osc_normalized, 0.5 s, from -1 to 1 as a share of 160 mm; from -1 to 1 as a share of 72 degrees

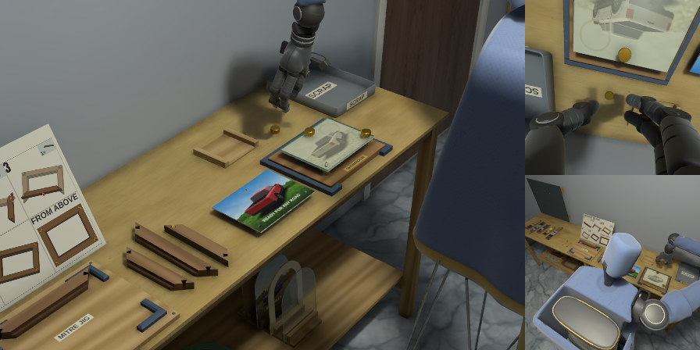R 760 -186 127, 21 2 -98, -17 99 -2, 42, tips 0 -33 177, 15 32 178, -15 31 178. Base. Camera -494 1402 1253, 53 -63 -56, -76 -65 0

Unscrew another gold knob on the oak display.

[-0.274, 0.009, -0.015, 0.112, 0.036, -0.624, 0.44, 0.000, 0.000, 0.000, 0.000, 0.000, 0.000, 0.000, 0.000, 0.000, 0.000, 0.000, 0.000]
